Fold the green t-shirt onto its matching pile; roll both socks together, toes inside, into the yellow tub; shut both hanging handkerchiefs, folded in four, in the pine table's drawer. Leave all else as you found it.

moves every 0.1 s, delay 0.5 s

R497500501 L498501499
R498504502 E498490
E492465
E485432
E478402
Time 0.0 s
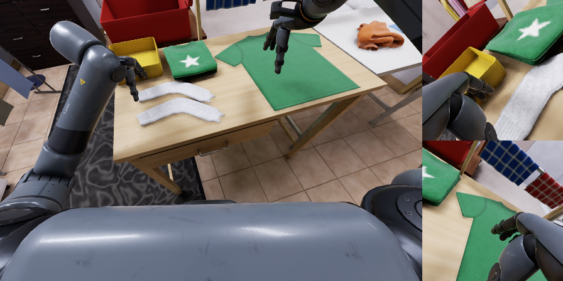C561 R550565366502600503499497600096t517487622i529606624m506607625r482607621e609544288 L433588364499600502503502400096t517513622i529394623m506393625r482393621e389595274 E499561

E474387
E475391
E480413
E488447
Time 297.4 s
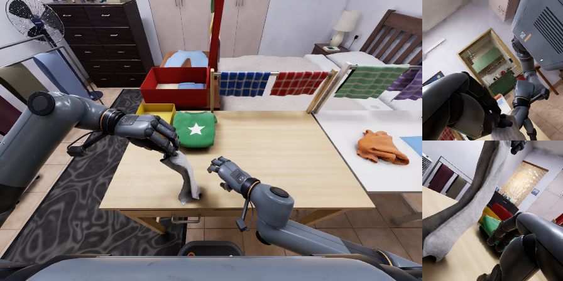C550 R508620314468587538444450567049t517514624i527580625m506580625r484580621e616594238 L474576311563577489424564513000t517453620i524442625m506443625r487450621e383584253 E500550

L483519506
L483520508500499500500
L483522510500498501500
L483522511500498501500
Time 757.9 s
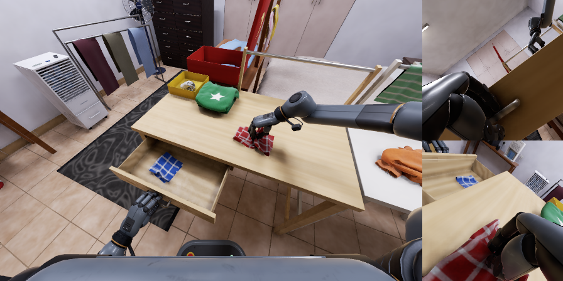C550 R555623364496600495404498528000t516545620i524556625m506557624r487551621e613539291 L447652301536557574476582448022t517473624i525434625m506434625r486434621e432596183 E500550

R501499500500501500500t500493500i501506500m500506500r499507500
Rt500499500i500502500m500502500r500503500
Rt500494500i501507500m500507500r499507500
Rt500499500i500502500m500502500r500501500
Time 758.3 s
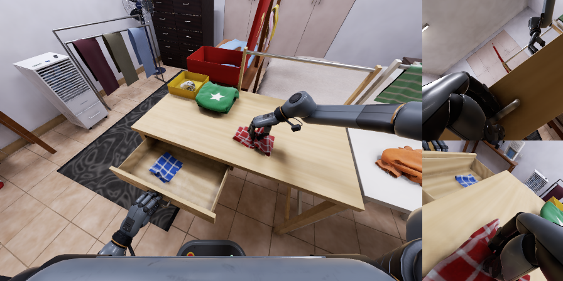C550 R554623364497600496404498529007t517536623i525559625m506559624r486559621e613539290 L447652301536558574476582448022t517473624i525434625m506434625r486434621e432596183 E500550

R499499500499500499500t500494500i501506500m500506500r499506500
Rt500498500i500501500m500502500r500502500
Rt500493500i501506500m500507500r499507500
Rt500493500i501507500m500507500r499506500
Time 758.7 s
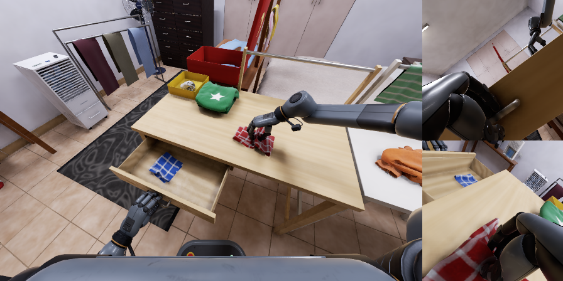C550 R555623364497600496405498530019t517529624i525565625m506565624r486565621e613539290 L447652301536558574476582448022t517473624i525434625m506434625r486434621e432596183 E500550

hold
hold
Rr500501500
R500500500500501500500
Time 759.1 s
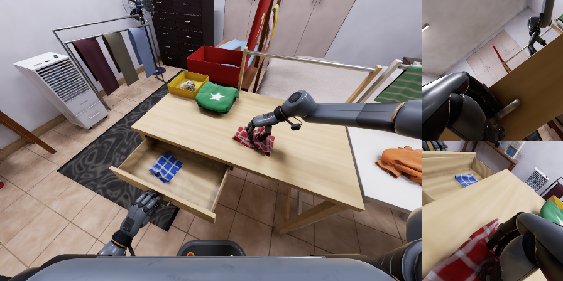C550 R555623364498600495405499530029t517524624i526570625m506570624r485570621e613538291 L447652301536558574476582448022t517473624i525434625m506434625r486434621e432596183 E500550

hold
hold
R501502501t500501500r500499500
R501504501501501501500t500502500i500497500m500498500r500498500
R501505501t500506499m500499500
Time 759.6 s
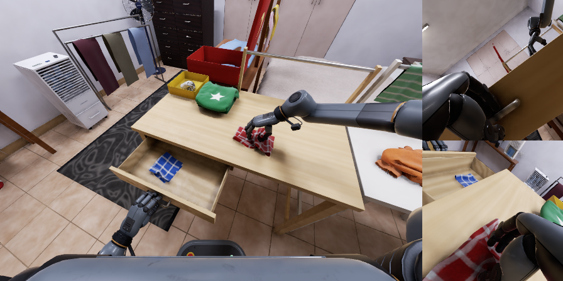C550 R555623364498600495405499530042t517518624i526577625m506577624r485576621e612538291 L447652301536558574476582448022t517473624i525434625m506434625r486434621e432596183 E500550

R501505500500501501500t500502500i500498500m500498500r500498500
R500505500500501501500t500504500i500498500r500495500
R500504500501501502500t501511498i499493499m500496499r500495500
R500504500501501502500t502522494i499488497m500493498r500495500
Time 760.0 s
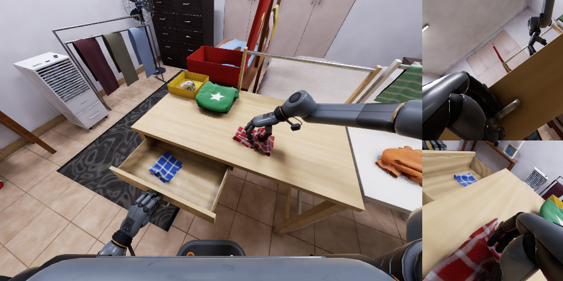C550 R555623364498600495405499531043t517517624i526577625m506577624r485576621e613539291 L447652301536558574476582448022t517473624i525434625m506434625r486434621e432596183 E500550

R501505500t502521494i499488497m500493498r500496500
R500503500500501501500t500508498i500494499m500496500r500496500
Rt499498501i500499501
Rt499492503i500503501m500501501r500501500
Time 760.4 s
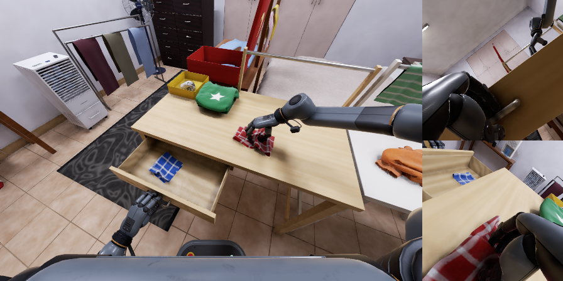C550 R555625364496600496405498532036t517521624i526574625m506575624r485573621e613540290 L447652301536558574476582447022t517473624i525434625m506434625r486434621e432596183 E500550

R499502500500500499500t499487503i501506501m500502501r500503500
R498502501t499480504i501513502m500509502r499510500
R497502501t499486503i501506502m500503502r500503500
R498503500t499482502i501508501m500508501r499506500
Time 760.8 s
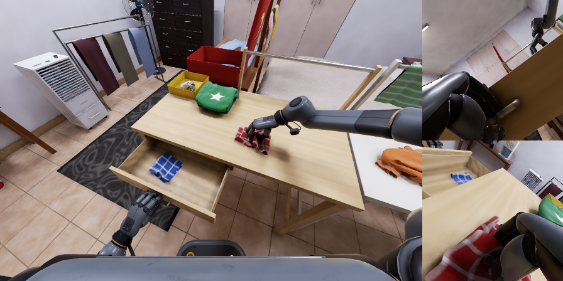C550 R555626365493600497406495533006t519542619i525562622m506568622r486567621e614542290 L447652301536558574476582448022t517473624i525434625m506434625r486434621e432596184 E500550

R499504500t499488501i500501500m500501500r500501500
R499504500t499483501i501506500m500506500r499506500
R499505500t499488501i500501500m500500499r500501500
R499505500t499484500i501506500m500505500r499506500
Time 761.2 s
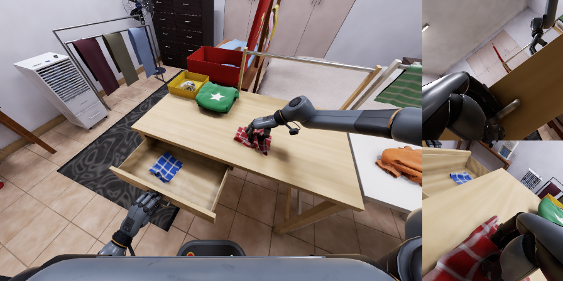C550 R554626365494600497406495534022t518531622i526569624m506570624r485570621e613542290 L447652301536557574476582448022t517473624i525434625m506434625r486434621e432596184 E500550

R499505500t499489500i500502500m500502500r500502500
R499505500499500500500t500486498i501507499m500507500r499507500
R500505500t500491499i500504500m500504500r500504500
R499505500500500500500t500489499i501507500m500507500r499507500
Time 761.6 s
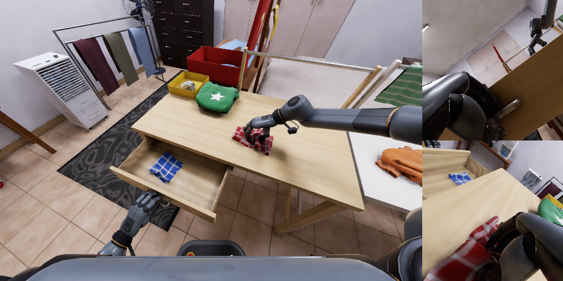C550 R553626366494600497406496534040t517518623i526575625m506576625r485576621e613541291 L447652301536557574476582448022t517473624i525434625m506434625r486434621e432596184 E500550

R499504500t500492499i501506500m500506500r499506500
R499504500t500494499m500507500
R498503500t500496500i500505500m500509500r500505500
R497503500t500498500m500509500
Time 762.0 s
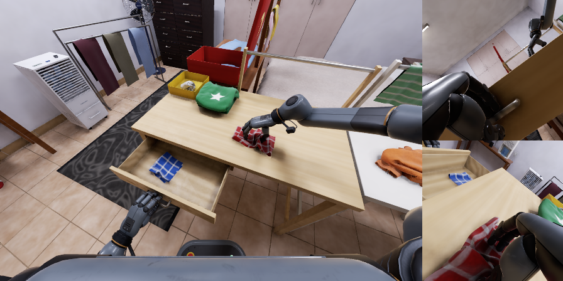C550 R552626366495600496406496534057t516506623i527580625m506580625r484581621e612541292 L447652301536557574477582448022t517473624i525434625m506434625r486434621e432596184 E500550

R497503500i500504500m500509500r500504500
R498503501t501500500m500507500r500503500
R498503501t501500501i500504500m500507500r500504500
R497503501t501501501
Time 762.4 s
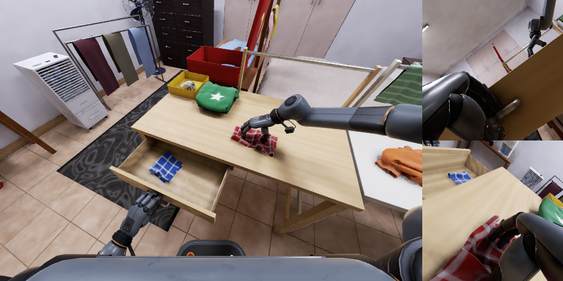C550 R551626366495600497406497534075t516496622i527588625m506587624r484588621e612541292 L447652301536557574476582448022t517473624i525434625m506434625r486434621e432596184 E500550

R497503500t501501501i500504500m500504500r500504500
R497503500
R497503500t500501501i500504500m500504500r500504500
R497503501t501502501m500503501
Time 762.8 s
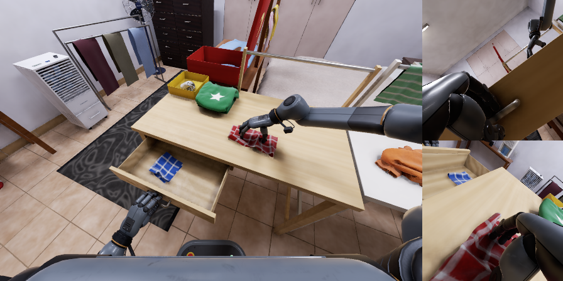C550 R550626366495600497406497534085t516493622i528593625m506597624r483593621e611541293 L447651301536557574476582448022t517473624i525434625m506434625r486434621e432596184 E500550

R497503501t501502501i500503500m500504501r500504500
R497503500i500502500
R497503500t500502500i500503499m500503500r500503500
R497503500t500502500m500503499r500503500
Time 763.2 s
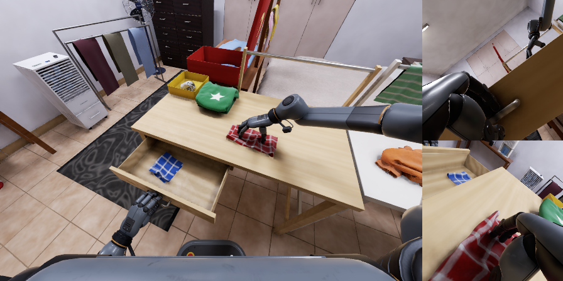C550 R549626367495600497406497534092t517490622i528597625m506602624r483597621e611541294 L447652301536557574476582448022t517473624i525434625m506434625r486434621e432596184 E500550

R497503501i500502499r500503500
R496503501t501500500i500503499m500504500r500503500
Rt500501500
R498502500
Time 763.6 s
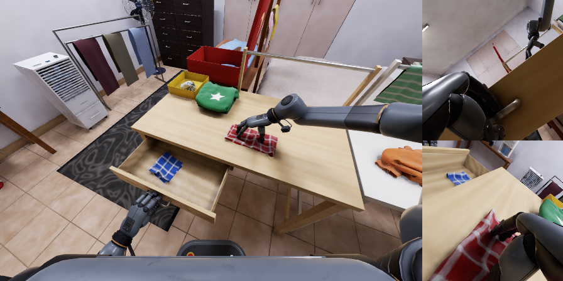C550 R548626367495600497406497534096t517489623i529602625m506605625r482602621e610542294 L447652301536557574476582448022t517473624i525434625m506434625r486434621e432596184 E500550

Rt500502500m500500501
Rt500502500m500499500
Rt500502500m500498500
Rt500503501m500498500
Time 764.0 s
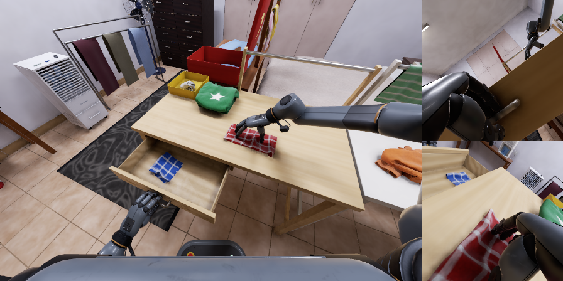C550 R547626368495600497406497534096t517488622i529604624m506608624r482606621e610542295 L447652301536557574476582448022t517473624i525434625m506434625r486434621e432596184 E500550

Rt500503501m500498500
Rm500497500
hold
Rt500502500
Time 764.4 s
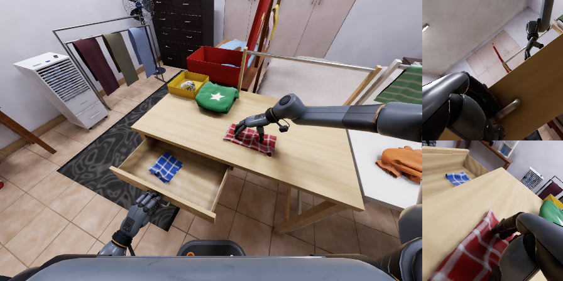C550 R547626368495600497406496534096t517490622i529606623m506610624r482606621e609542295 L447652301536557574476582448022t517473624i525434625m506434625r486434621e432596184 E500550

Rm500498500
hold
hold
hold
Rm500499501
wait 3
R500503500499500499500
hold
hold
R500503499t500498500
hold
Rt500498500
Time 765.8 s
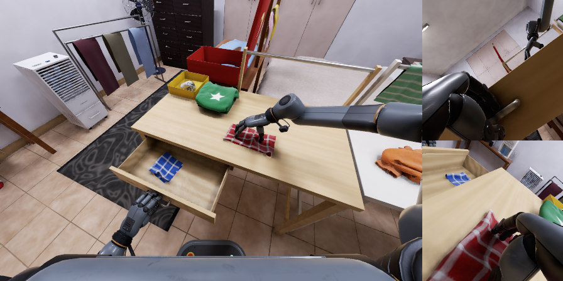C550 R547626368495600497406496534096t517491622i529606623m506607625r482606621e609542295 L447652301536557574476582448022t517473624i525434625m506434625r486434621e432596184 E500550

Rt501500500m500500501
R500502500500499500500t500503501i500499501m500498501r500499500
R501502499500499502500i500500501m500499500r500500499
R501501499500500503500t500504501m500498500r500499500
R501500499501500503500t500503500m500500499r500501500
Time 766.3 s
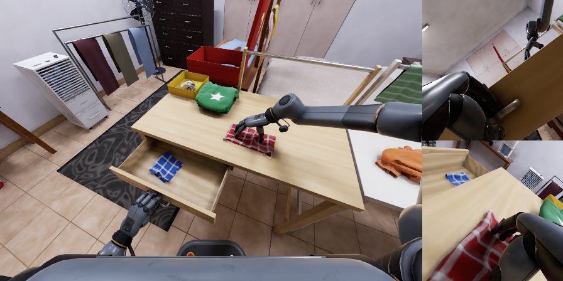C550 R547626368495600496406497534096t517490622i529606623m506606625r482606621e609542295 L447652301536557574476582448022t517473624i525434625m506434625r486434621e432596184 E500550

R501501499501500503500t500504501i500498501m500498500r500498500
R502501499501501502500m500499500
R502502499t500506502i500497501m500497500r500496500
R503502499500501501500r500497500
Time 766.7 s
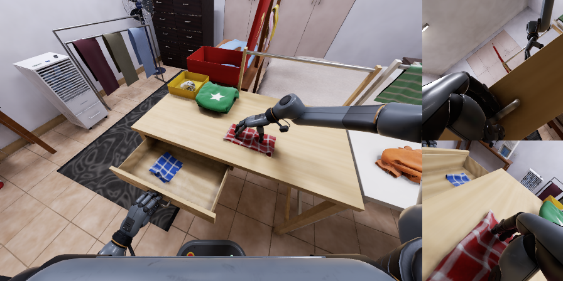C550 R547626368494600497406495533096t517490622i529606624m506606625r482606621e610542294 L447652301536557574476582448022t517473624i525434625m506434625r486434621e432596184 E500550

R503503499t500503502i500496500m500496500r500495500
R503503499500501501500t500506501i500499500m500500501r500495500
R503503499500501501500t500502500m500499500r500498500
R504504499500501502500i500497500m500496500r500498500
